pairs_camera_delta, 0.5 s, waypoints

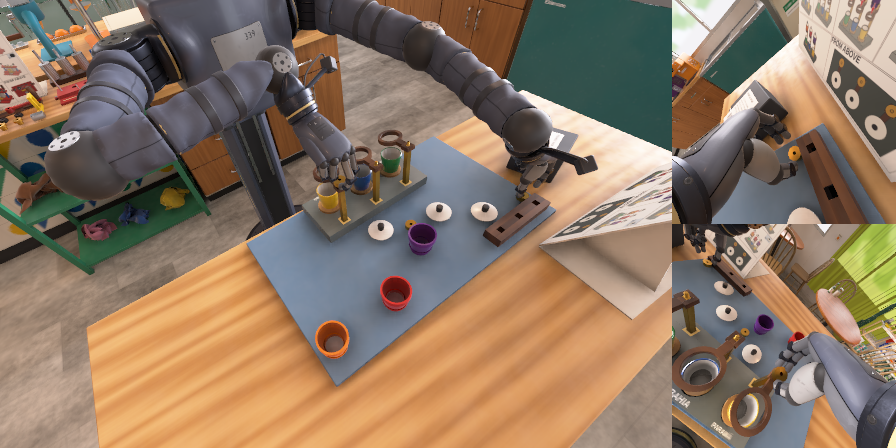R 7 -92 616, 11 62 78, 71 50 -50, 18, tips 13 30 124, 24 63 125, 6 63 125, -10 42 56, -22 42 51. L 437 -86 701, 11 62 78, -79 53 -31, 36, tips 15 -21 124, 24 -72 125, 6 -72 126, -10 -40 66, -21 -39 60. Base. Camera 589, -10 -62 -78

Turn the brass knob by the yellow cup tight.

R: position x=-1 y=+0 z=-1 rotation rx=-3.2 ry=-18.8 rz=-22.2 grip=+12 thumb thumb_x=+0 thumb_y=-7 thumb_z=+0 index index_x=+0 index_y=+7 index_z=+0 middle middle_x=+0 middle_y=+7 middle_z=+0 ring ring_x=+0 ring_y=-1 ring_z=+0 little little_x=+1 little_y=-1 little_z=+1 | L: position x=-1 y=+0 z=+0 grip=-1 thumb thumb_x=+0 thumb_y=+0 thumb_z=-1 index index_x=+0 index_y=+0 index_z=+0 middle middle_x=+0 middle_y=+0 middle_z=+0 ring ring_x=+0 ring_y=+0 ring_z=+0 little little_x=+0 little_y=+0 little_z=+0 | base forward=+0 left=+0 turn_left=+0.0
